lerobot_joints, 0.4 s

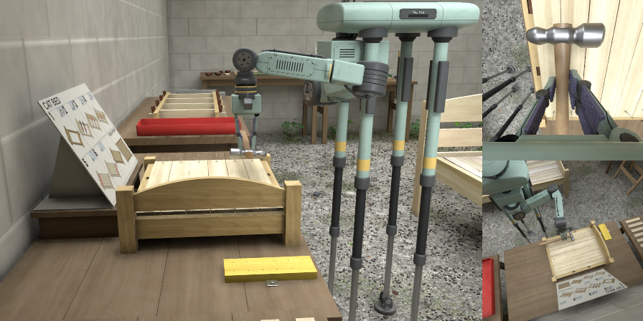R joints -104 100 77 113 -101 -98 80, 530 329 175, 0 5 -100, 100 -1 -1, 22. Torso joints 594. Base. Camera 646 1659 489, -7 -96 -26, -100 8 -1
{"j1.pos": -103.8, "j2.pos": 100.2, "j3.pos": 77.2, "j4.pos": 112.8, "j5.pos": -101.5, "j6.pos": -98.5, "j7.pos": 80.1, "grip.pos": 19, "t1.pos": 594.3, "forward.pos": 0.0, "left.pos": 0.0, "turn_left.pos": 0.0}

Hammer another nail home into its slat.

{"j1.pos": -102.9, "j2.pos": 103.0, "j3.pos": 76.2, "j4.pos": 111.9, "j5.pos": -98.4, "j6.pos": -101.1, "j7.pos": 92.8, "grip.pos": 0, "t1.pos": 595.3, "forward.pos": -0.2, "left.pos": 0.0, "turn_left.pos": 0.0}
